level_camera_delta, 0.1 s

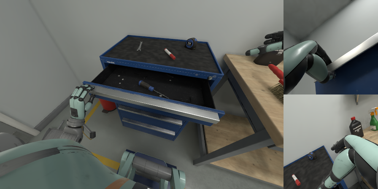R 347 103 291, -43 50 75, 82 -13 55, 96, tips 15 -12 123, 21 106 124, 4 106 125, -13 107 122. L -233 317 321, 29 -2 96, 0 100 3, 12, tips 14 -36 123, 17 -63 124, 4 -63 124, -13 -63 121. Camera 396, 0 73 68, 100 0 0

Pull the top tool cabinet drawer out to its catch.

R500500500500500500500 L486501453498500500488t505463480i503524490m501513495r501507498
